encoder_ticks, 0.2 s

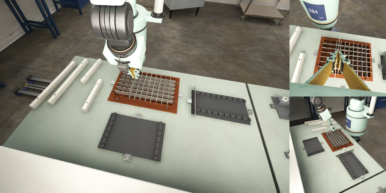R joints -17 37 132 15 36 4, 426 176 101, -42 3 -91, 1 100 3, 1. Torso joints 198. Camera 909 311 581, -60 -10 -79, -20 98 3
1853,2467,3544,2219,2459,2089,1,198

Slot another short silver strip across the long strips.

1875,2476,3557,2177,2442,2099,0,198
